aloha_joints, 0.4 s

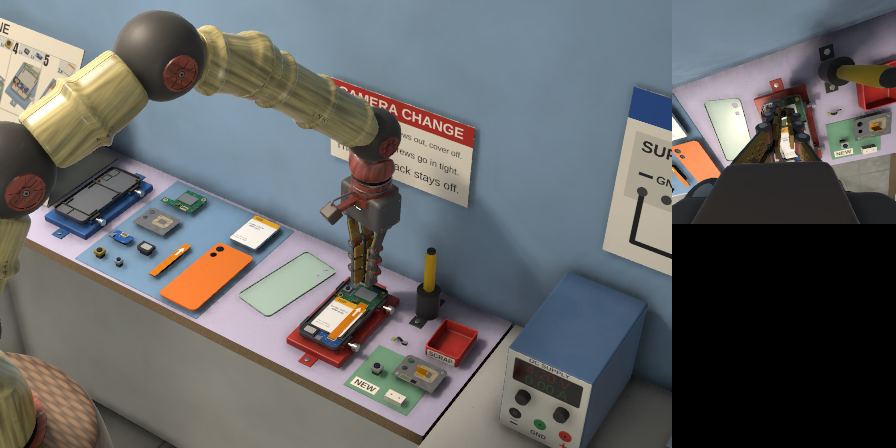R joints 15 31 28 74 2 48 -7, 676 -164 68, 0 2 -100, -17 -99 -2, 8. Torso joints 248. Camera -438 -1000 1280, 61 49 -62, 63 -78 0
[0.262, 0.533, 0.484, 1.283, 0.034, 0.839, -0.116, 0.06, 0.248]

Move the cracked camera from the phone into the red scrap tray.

[0.291, 0.544, 0.478, 1.270, 0.033, 0.849, -0.145, 0.07, 0.248]
